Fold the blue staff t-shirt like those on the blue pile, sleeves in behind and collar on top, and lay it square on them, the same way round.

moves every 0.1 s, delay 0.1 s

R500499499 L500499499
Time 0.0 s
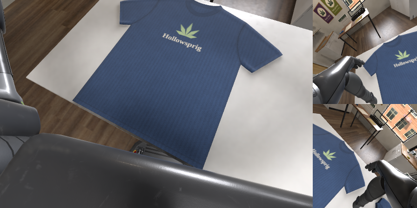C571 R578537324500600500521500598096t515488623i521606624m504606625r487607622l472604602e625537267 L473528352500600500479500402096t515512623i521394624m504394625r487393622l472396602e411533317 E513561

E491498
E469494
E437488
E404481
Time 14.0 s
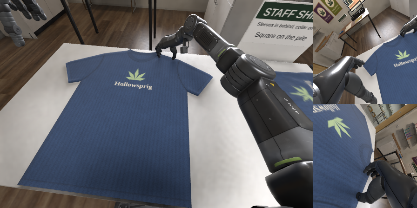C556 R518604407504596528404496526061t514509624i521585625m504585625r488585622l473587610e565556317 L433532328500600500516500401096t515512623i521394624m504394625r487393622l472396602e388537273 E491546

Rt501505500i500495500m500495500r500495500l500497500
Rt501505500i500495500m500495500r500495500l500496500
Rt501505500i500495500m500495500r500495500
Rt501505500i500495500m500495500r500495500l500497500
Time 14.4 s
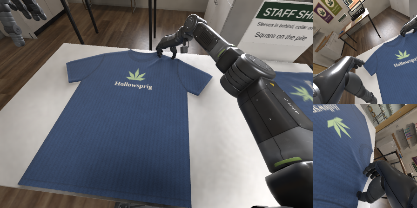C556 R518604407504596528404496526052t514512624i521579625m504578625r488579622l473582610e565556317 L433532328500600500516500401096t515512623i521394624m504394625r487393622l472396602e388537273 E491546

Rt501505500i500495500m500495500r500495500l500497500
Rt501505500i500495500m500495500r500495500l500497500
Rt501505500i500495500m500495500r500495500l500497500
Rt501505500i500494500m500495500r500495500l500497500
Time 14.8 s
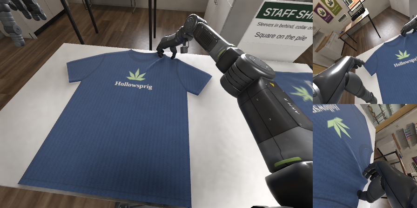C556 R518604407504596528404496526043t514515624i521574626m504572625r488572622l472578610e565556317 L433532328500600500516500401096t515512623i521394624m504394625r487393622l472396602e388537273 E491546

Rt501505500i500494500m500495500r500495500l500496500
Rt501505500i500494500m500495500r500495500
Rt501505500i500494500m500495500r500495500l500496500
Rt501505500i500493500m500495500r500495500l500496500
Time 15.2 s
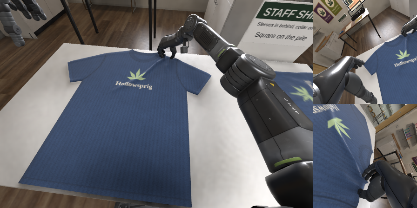C556 R518604407503596528404496526033t514519624i521569626m504565625r488566622l472574610e565556317 L433532328500600500516500401096t515512623i521394624m504394625r487393622l472396602e388537272 E491546

Rt501505500i500493499m500495500r500495500l500496500
Rt501505500i500492499m500495500r500495500l500495500
Rt501505500i500493499m500495500r500495500l500495500
Rt501506500i500494500m500495500r500495500l500494500
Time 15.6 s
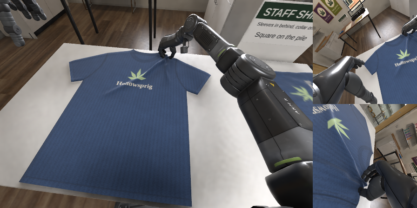C556 R518604407503596528404496526022t514523624i521562626m504559625r488559622l472568610e565556317 L433532328500600500516500401096t515512623i521394624m504394625r487393622l472396602e388537272 E491546

Rt501506500i500495500m500495500r500495500l500494500
Rt501506500i500494500m500495500r500495500l500494500
Rt501507500i500493500m500494500r500494500l500494500
Rt500507500i500492499m500494500r500494500l500494500
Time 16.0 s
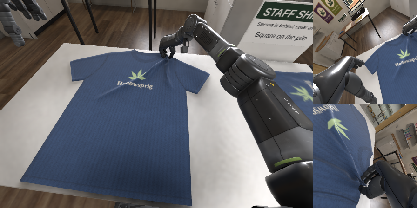C556 R518604407503596528404496526011t515529625i521557626m504553626r488553622l472561610e565556317 L433532328500600500516500401096t515512623i521394624m504394625r487393622l472396602e388537272 E491546

Rt500507500i500491498l501494500
Rt500508499m500497499l501494500
Rt501505499i500496499l500494499
Rt501510497i499493498m500496498
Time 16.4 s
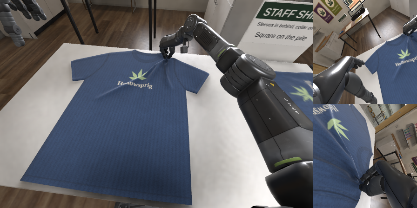C556 R518604407503596528404496526002t514532625i521551626m504549626r488547622l472553610e565556317 L433532328500600500516500401096t515512623i521394624m504394625r487393622l472396602e388537273 E491546

Rt501514496i499491497m500495498
Rt503524491i498486494m501492496
Rt505537483i498479490m501489494
Rt507543477i498475487m502487492
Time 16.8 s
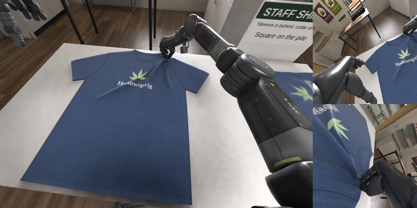C556 R518604407503596528404496526001t514534625i519551626m504549626r488547622l472549609e565556317 L433532328500600500516500401096t515512623i521394624m504394625r487393622l472396602e388537273 E491546

hold
Rt506543477
hold
Ri497474487
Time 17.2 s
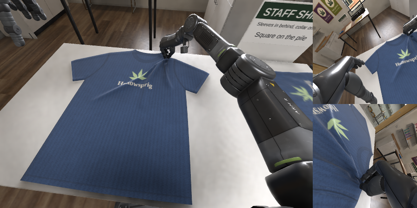C556 R518604407503596528404496526000t514534625i521551626m502549626r488547622l472549609e565556317 L433532328500600500516500401096t515512623i521394624m504394625r487393622l472396602e388537273 E491546

R501500498t507544476
R500495498
R501488497499500500500
R501481496
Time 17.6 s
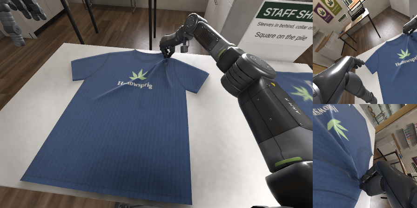C556 R518603406503596527404496526000t514534625i521550625m502549626r488547622l472549609e565556316 L433532328500600500516500401096t515512623i521394624m504394625r487393622l472396602e388537272 E491546

R500477494498500500500
R500478492496500500500
R500479490495500500500e500486501
R500480488495500500500e503486502
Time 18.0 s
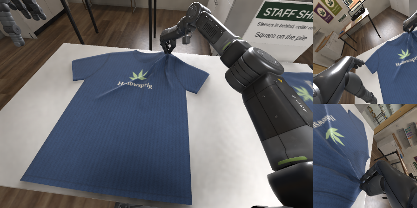C556 R518594404503597523404497526000t514534625i521550625m502549626r488547622l472549609e566552317 L433532327500600500516500401096t515512623i521394624m504394625r487393622l472396602e388537272 E491546

R501481487494500500500
R501483486495500500500
R501486487496500500500
R501491490497500500500
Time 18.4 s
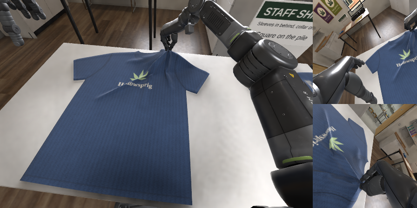C556 R518587398504599516404500526000t514534625i521550625m502549626r488547622l472549609e570547317 L433532327500600500516500401096t515512623i521394624m504394625r487393622l472396602e388537272 E491546

R501494493
R501496496499500500500
hold
hold
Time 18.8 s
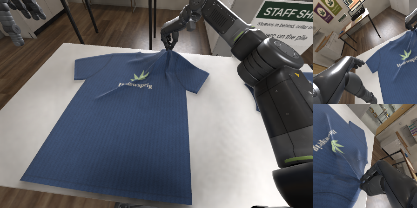C556 R518585396504599513404500527000t514534625i521550626m502549626r488547622l472549609e572546316 L433532327500600500516500401096t515512623i521394624m504394625r487393622l472396602e388537272 E491546

hold
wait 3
R499494496499502501500
R499487493497506502500
R499480491495509502500
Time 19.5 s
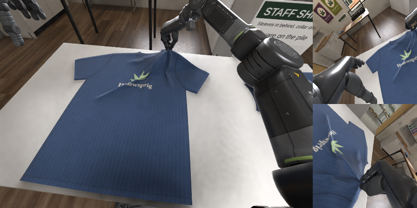C556 R518584396504599513404500528000t514534625i521550626m502549626r488547622l472549609e572545316 L433532327500600500516500401096t515512623i521394624m504394625r487393622l472396602e388537272 E491546

R498476489494511502500
R498476488495512502500
R498478489495510502500
R499483492496508502500
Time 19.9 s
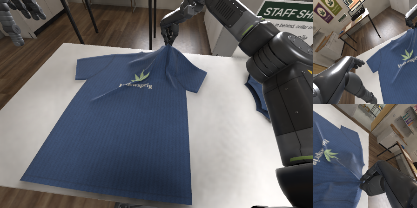C556 R517575391502600505409500542000t514534625i521550626m502549626r488547622l472549609e576542315 L433532327500600500516500401096t515512623i521394624m504394625r487393622l472396602e388537272 E491546

R499487494497506502500
R500494496
R500497498
hold
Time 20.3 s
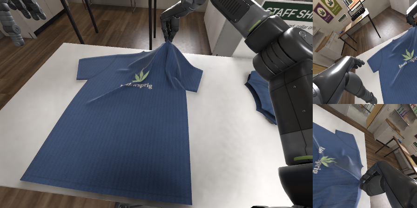C556 R516570389500600500413500550000t514534625i521550625m502549626r488547622l472549609e578539315 L433532327500600500516500401096t515512623i521394624m504394625r487393622l472396602e388537272 E491546

hold
hold
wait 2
B494498500
B484495500
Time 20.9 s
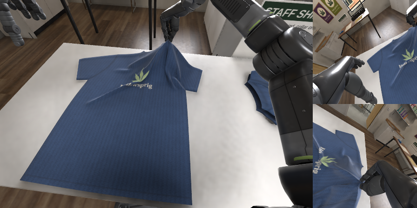C556 R516570389500600500413500550000t514534625i521550625m502549627r488547622l472549609e578539315 L433532327500600500516500401096t515512623i521394624m504394625r487393622l472396602e388537272 E491546

B472491500
B462488500
B453485500
B446482500
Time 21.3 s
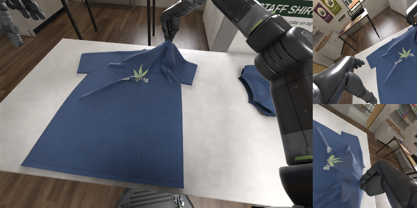C556 R516569388500600500413500550000t514534625i521550626m502549626r488547622l472549609e578539316 L433532326500600500516500401096t515512623i521394624m504394625r487393622l472396602e387537274 E491546

B441481500
B440481500
B439480500
B441481500
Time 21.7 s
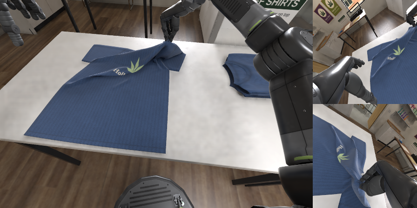C556 R516570389500600500413500550000t514534625i521550626m502549626r488547622l472549609e576539318 L433532327500600500516500401096t515512623i521394624m504394625r487393622l472396602e386537275 E491546

B446483500
B451484500
B459487500
B469490500
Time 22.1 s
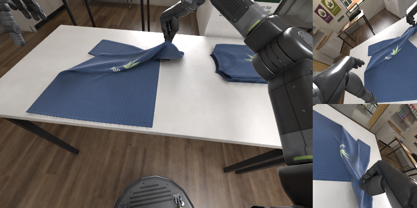C556 R516570389500600500413500550000t514534625i521550626m502549626r488547622l472549609e576540318 L432532328500600500516500401096t515512623i521394624m504394625r487393622l472396602e387537275 E491546

B480494500
B492497500
hold
hold
